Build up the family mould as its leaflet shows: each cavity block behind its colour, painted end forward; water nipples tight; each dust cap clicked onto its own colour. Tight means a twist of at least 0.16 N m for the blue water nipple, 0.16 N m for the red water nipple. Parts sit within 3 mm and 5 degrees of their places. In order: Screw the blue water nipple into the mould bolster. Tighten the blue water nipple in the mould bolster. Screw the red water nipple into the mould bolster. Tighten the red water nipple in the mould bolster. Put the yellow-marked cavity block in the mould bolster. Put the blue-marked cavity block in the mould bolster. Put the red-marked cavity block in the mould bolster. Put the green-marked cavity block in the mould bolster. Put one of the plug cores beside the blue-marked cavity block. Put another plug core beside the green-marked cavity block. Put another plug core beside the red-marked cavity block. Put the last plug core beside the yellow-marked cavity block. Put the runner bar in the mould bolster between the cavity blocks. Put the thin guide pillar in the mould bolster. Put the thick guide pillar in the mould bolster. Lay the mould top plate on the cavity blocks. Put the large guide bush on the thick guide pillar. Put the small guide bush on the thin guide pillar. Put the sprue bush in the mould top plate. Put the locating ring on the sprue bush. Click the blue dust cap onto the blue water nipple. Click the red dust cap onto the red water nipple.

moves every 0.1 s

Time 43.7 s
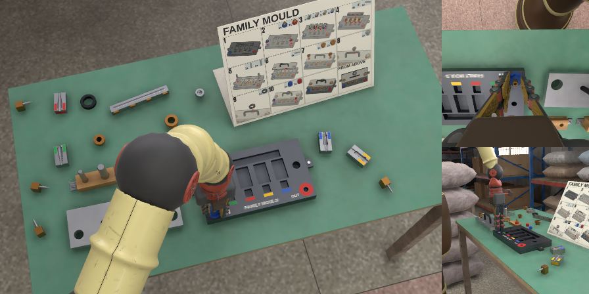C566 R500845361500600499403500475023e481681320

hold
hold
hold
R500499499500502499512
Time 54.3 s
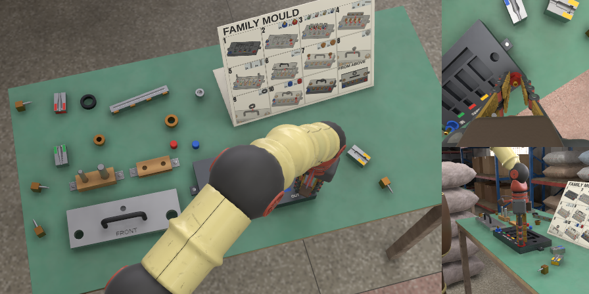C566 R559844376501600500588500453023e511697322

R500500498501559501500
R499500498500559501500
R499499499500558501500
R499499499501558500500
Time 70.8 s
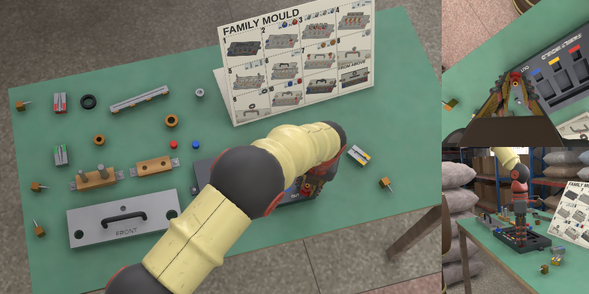C566 R559844376500600500405500532023e511698322

R500499499500511499500
hold
hold
R500499498500500499511
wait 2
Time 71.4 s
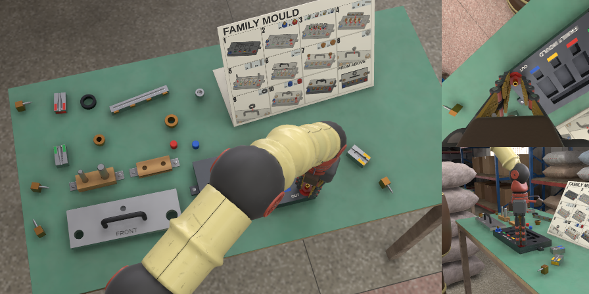C566 R559844375500600500407500537024e511698322

hold
hold
hold
R499498499500498500500
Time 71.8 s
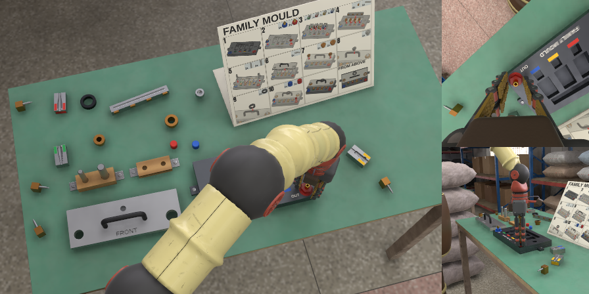C566 R559844375501600500407501537034e511698322

R500498499500486500500
R500498499500472500500
R500498499500458500500
R500498499500448500500
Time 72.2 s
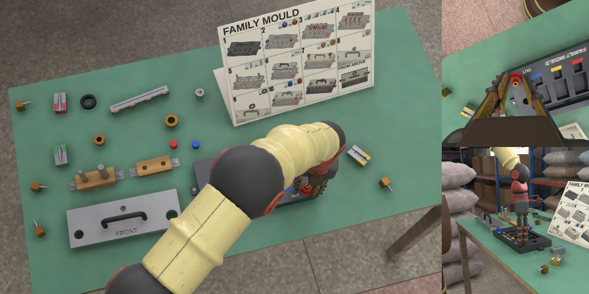C566 R559844376501600500400501499034e511698322

R500498498500443500500
R499498498500442501500
R499498499500443501500
R500498499500443500500
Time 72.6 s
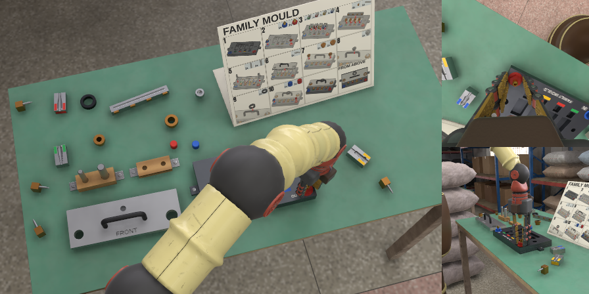C566 R559844375500600500435500424034e511698322

R500498499500442500500
R500498499500442500500
R500498499500442500500
R500499498500442500500
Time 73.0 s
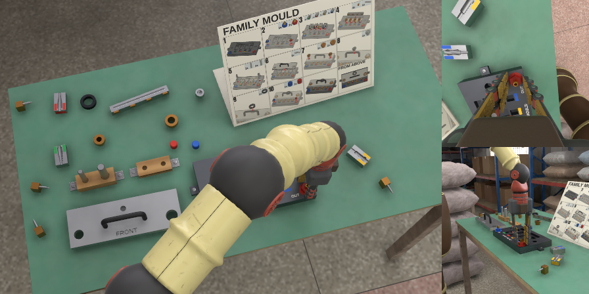C566 R559844376500600500516500401034e511698322

R500498498500443500500
R499498498500443500500
R499498499500442500500
R499499499500442500500
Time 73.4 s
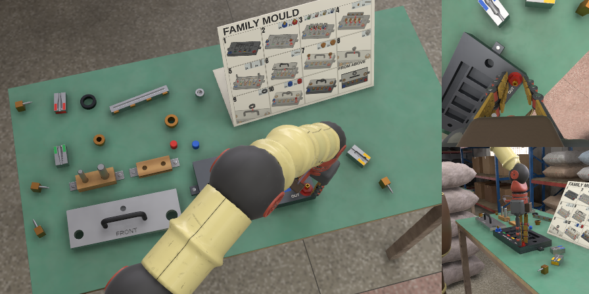C566 R559844375500600500586500449034e511698322

R500498499500443500500
R500498499500443500500
R500498499500442500500
R500498499500442500500
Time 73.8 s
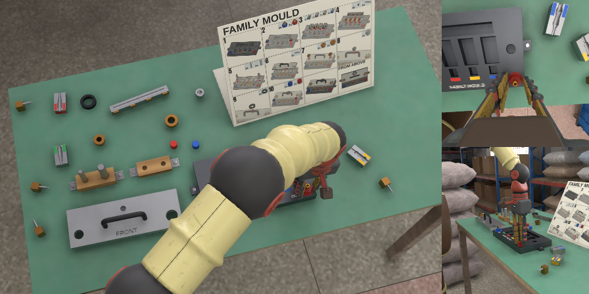C566 R559844375500600500595500532034e511698322

R500498499500442500500
R500498499500442500500
R499499498500443500500
R499498498500445500500
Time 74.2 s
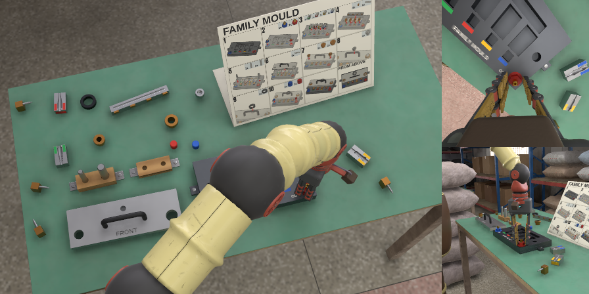C566 R559844376500600499547500588034e511698322

R500498499500454500500
R500498499500466500480
R500499499500482500500
R500498499500494500500
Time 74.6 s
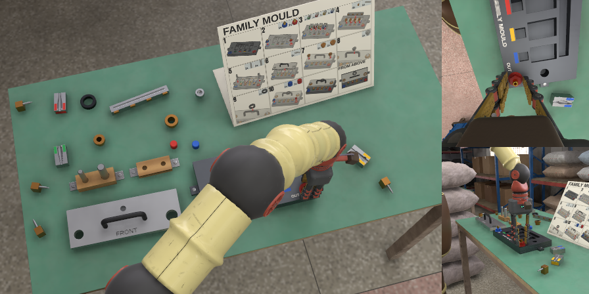C566 R559844375500600499486501599034e511698323

Re504497505
R499498498
hold
hold
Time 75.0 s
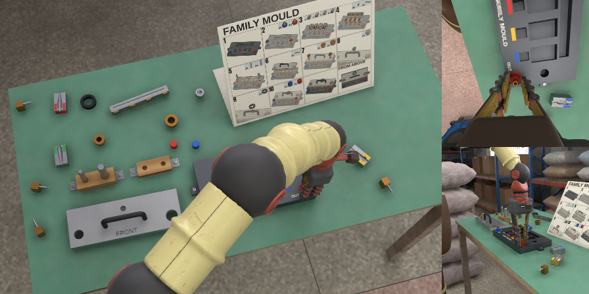C566 R559844376500600499485501599023e511697323

hold
R499499498501502500500
R499499498501514500500
R499499499500528500500
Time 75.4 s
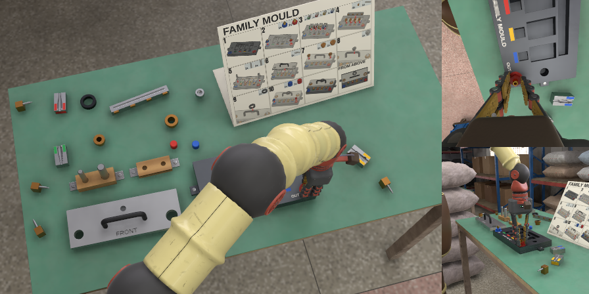C566 R559844375501600500494500600023e511697323

R499499499500542500500
R499499499501553500500
R499499499501557500500
R499499499500558500500
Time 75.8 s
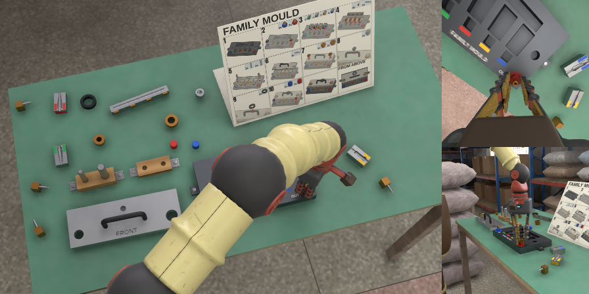C566 R559844375500600499561500579023e511697323

R499499499500558499500
R500499499501558499500
R500499499501558500500
R500499500501558500500
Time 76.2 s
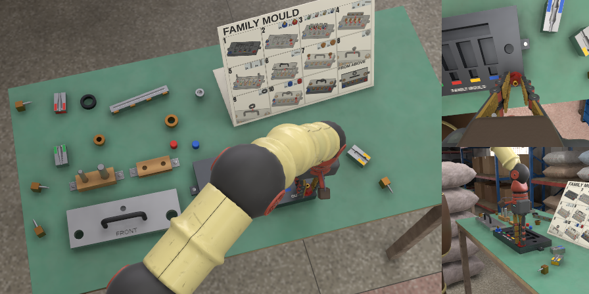C566 R559844375500600499600500504023e511697323

R500499500501558499500
R500499500501557499500
R501499500501557499500
R501499499501558499500
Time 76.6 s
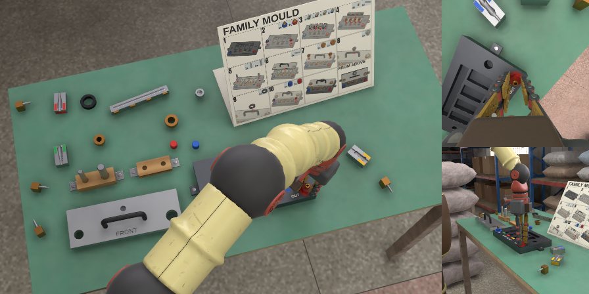C566 R559844375500600499576499435023e511697323

R501499499500558499500
R501499499500558499500
R501499499500558499500
R501499499500558499500
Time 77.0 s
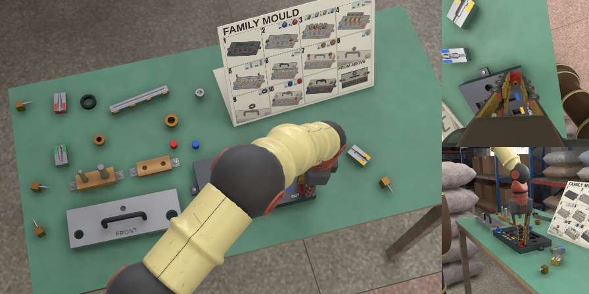C566 R559844376500600499488499401023e511698323

R501499498500558499500
R501499498500558499500
R501499498500558499500
R501499498500558499500
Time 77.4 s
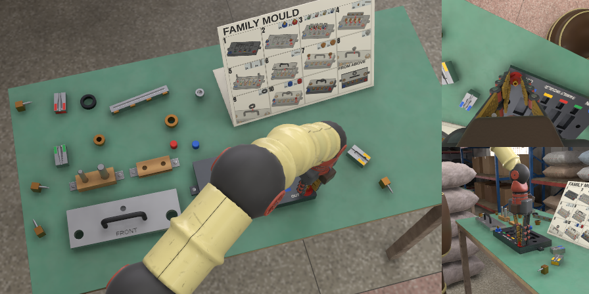C566 R559844376500600500416500445023e511698323

R500499498500557499500
R500499498500555499500
R500499498499546499500
R500499498499534499500
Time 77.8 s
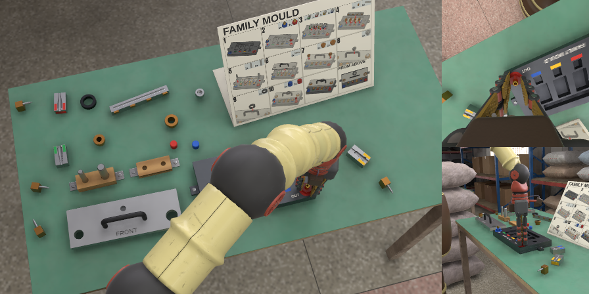C566 R559844376500600500402500521023e511698323

R500499498500519499500
hold
hold
R500499498500500500511
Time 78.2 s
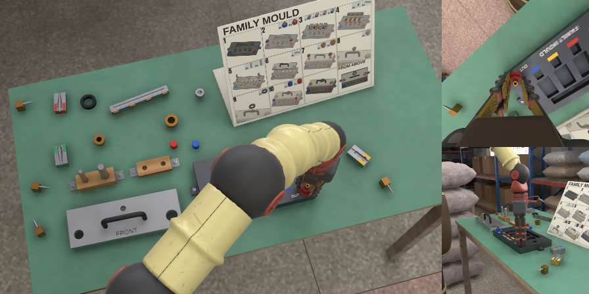C566 R559844376500600500407500537023e511698323

hold
hold
hold
hold
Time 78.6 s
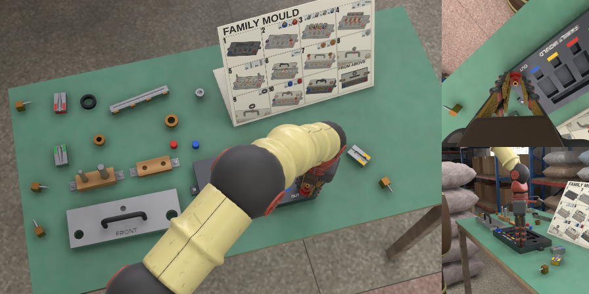C566 R559845376500600500407500537024e511698323

hold
hold
hold
R499498499500497500500
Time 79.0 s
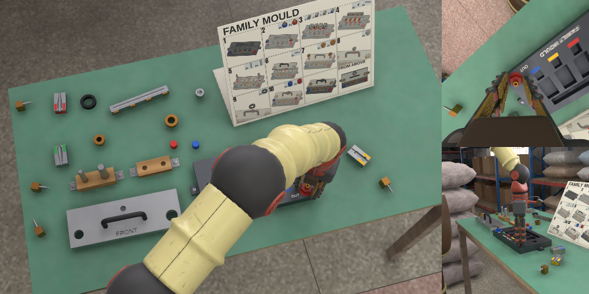C566 R559845375500600500407500537034e511698323

R500498499500486500500
R500498499500473500500
R500498499500458500500
R499498498500447500500
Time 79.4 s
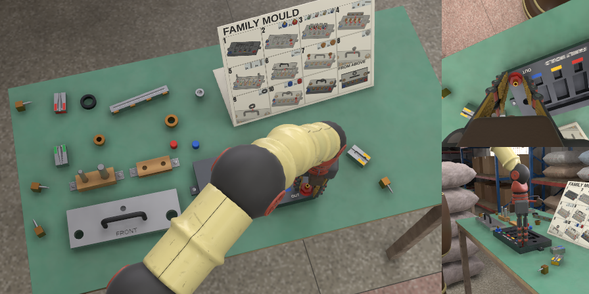C566 R559845376500600499400500499034e511698323

R499497498500443500500
R500498499500443500500
R500498499500443500500
R500498499500442500500
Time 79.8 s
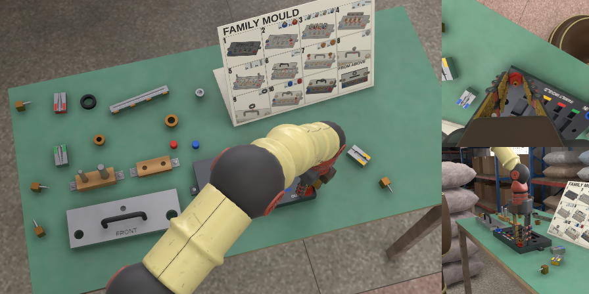C566 R559844376501600499427500431034e511698323

R500498499500442500500
R500498498500442500500
R500498498500442500500
R500498498499443500500
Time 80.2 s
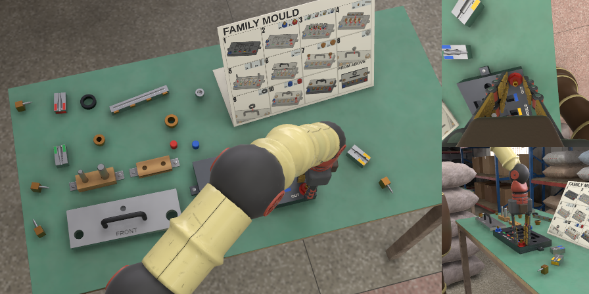C566 R559844375501600500506500400034e511697322

R499499499499443500500
R499499499500442500500
R500498499500442500500
R500498498500443500500
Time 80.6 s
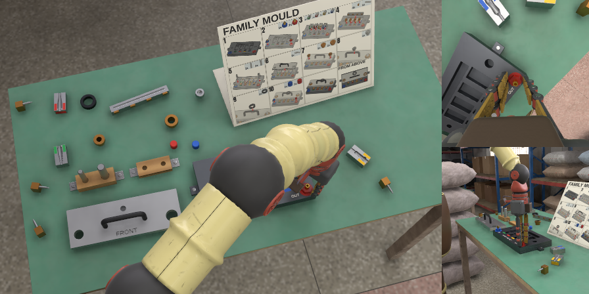C566 R559845375501600500586499449034e511697323

R500498499500443500500
R500498499499442500500
R500498499499442500500
R499498499500442500500
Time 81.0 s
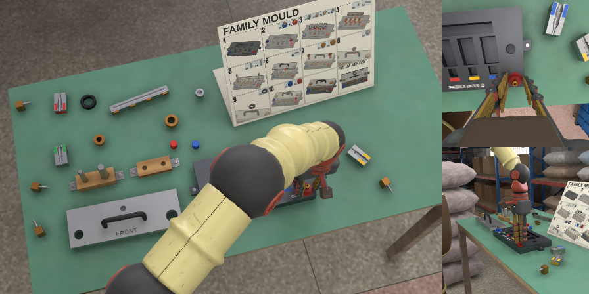C566 R559844376501600499598499522034e511698323

R500498498500442500500
R500498498500443500500
R500498499500443501500
R500499499500444500500
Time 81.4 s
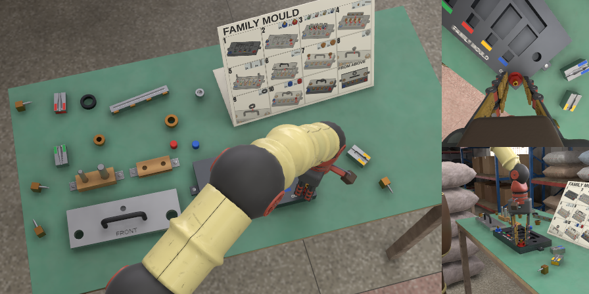C566 R559844375501600500547500588034e511698323

R500499499500454500500
R499498499500466500480
R499497499500482500500
R499498498500494500500
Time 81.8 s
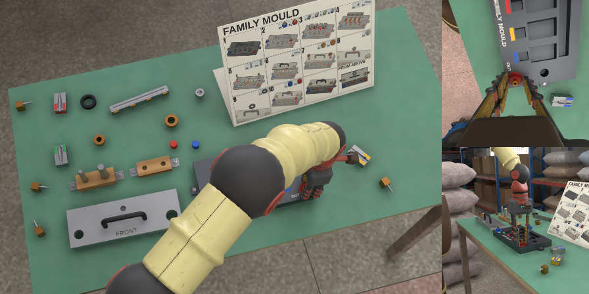C566 R559844376501600500486501599034e511698323

hold
hold
R500498499
hold
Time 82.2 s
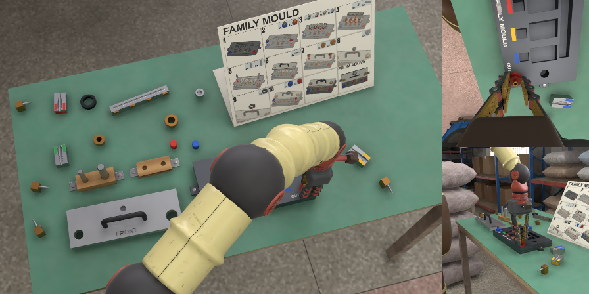C566 R559844375501600499485501599023e511698323

hold
hold
hold
R500498499500503500500
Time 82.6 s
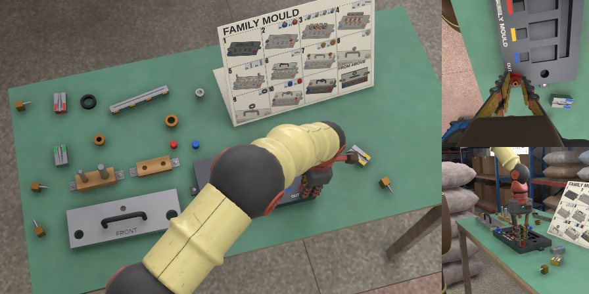C566 R559844375501600499485501599023e511698323

R500498499500514500500
R500498499500528500500
R500498499500543500500
R500499499500553499500
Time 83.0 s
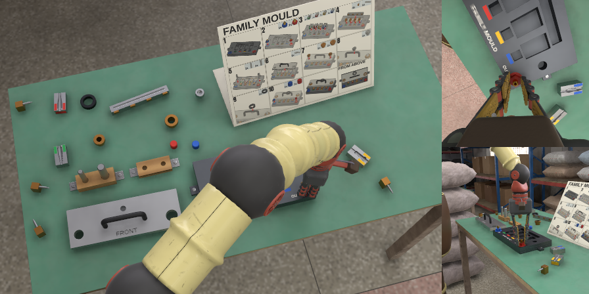C566 R559844375500600499515501599023e511698323

R500499499501557499500
R500499499501558500500
R500499499501558500500
R500499499501558499500
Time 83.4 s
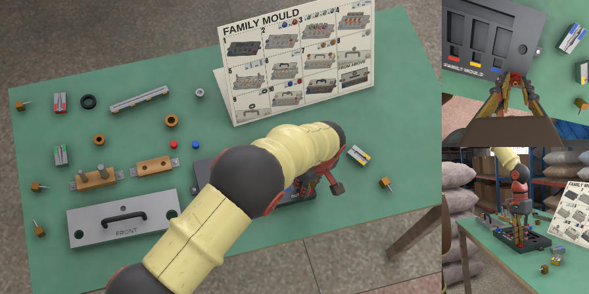C566 R559845375500600499584500554023e511698323

R500499499500559499500
R500499499501559499500
R500499499501558499500
R500499499501558499500
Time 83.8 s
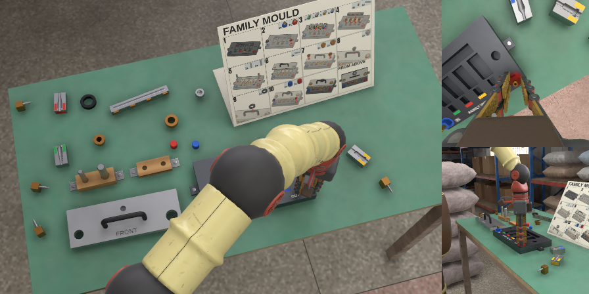C566 R559845375500600499591499459023e511698323

R500499499500558499500
R500499499500559499500
R500499499501559499500
R500499499501558499500
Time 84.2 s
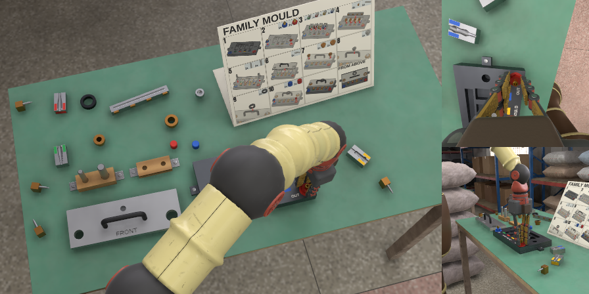C566 R559845375500600499527499404023e511698323

R500499499500558499500
R500499499500559499500
R500499499500558499500
R500499499500555499500
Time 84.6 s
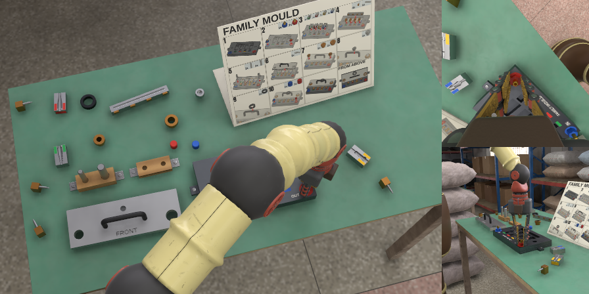C566 R559845376500600499453500412023e511698323

R500499499500545499500
R500499499500533499500
R500499499500525499500
R500498499500522499500
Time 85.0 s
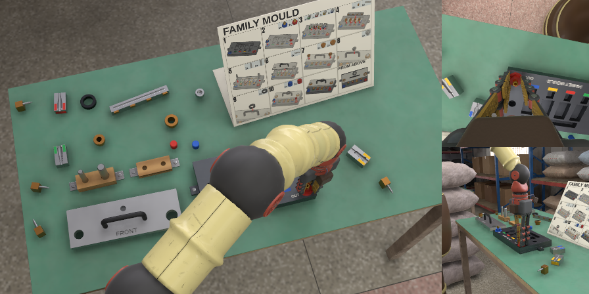C566 R559845376500600499411500455023e511698323

R500498499500520499500
R500498499501517500500
R500498499501510500500
hold
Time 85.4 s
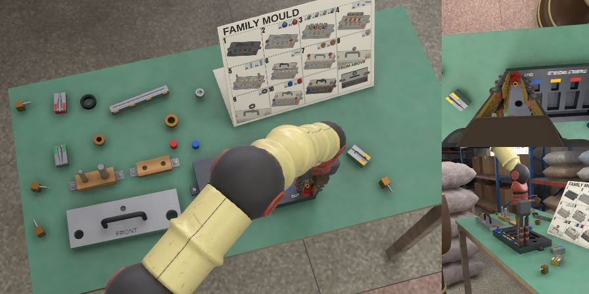C566 R559845375500600500402500479023e511698323

R500498499500503500500
hold
hold
R500498499500502499512
hold
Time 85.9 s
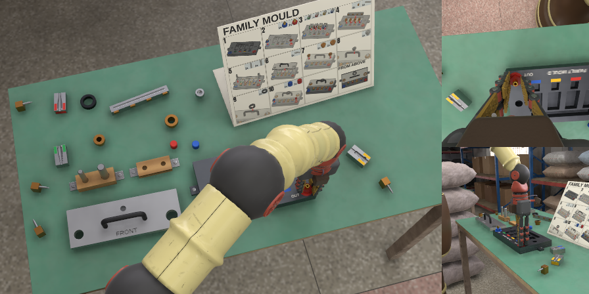C566 R559845376500600499402500479023e511698323

hold
hold
hold
hold
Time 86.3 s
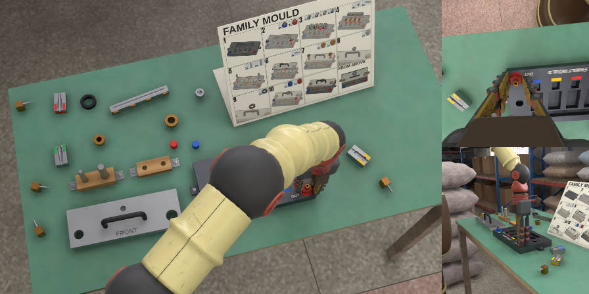C566 R559845376501600499402501480035e511698323

R499499498500501500500
hold
hold
R500498498
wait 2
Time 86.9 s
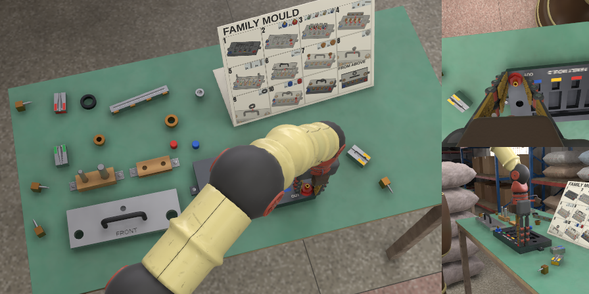C566 R559845375501600499402501481035e511698323

hold
R500487499
R501476500500498500540
R507471504501488500540
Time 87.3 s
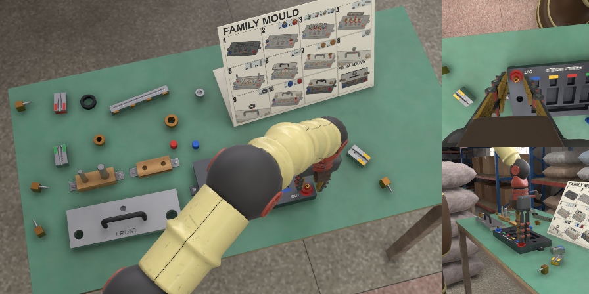C566 R559839376501600499402501478035e510695321

R513476507500476501540
R521485513500466500540
R524494516500460500540
R524499517500458500540
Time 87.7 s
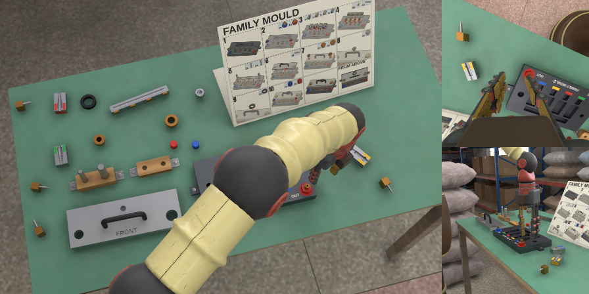C566 R569834382501600500427500432049e512697322

R525498517501458500500
R524498515501458500500
R524498514500458500500
R525498515500458499500
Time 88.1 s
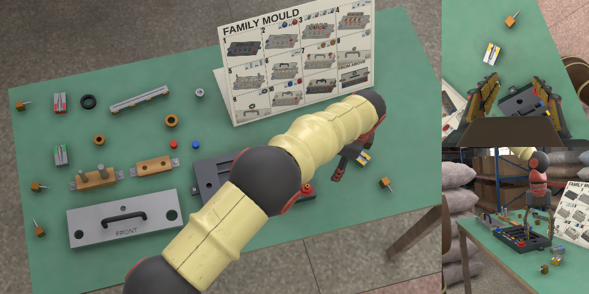C566 R580834389500600500482500402078e518705326

R525498516501458499500
R524498516501458500500
R524499516501458500500
R523504515501460499500
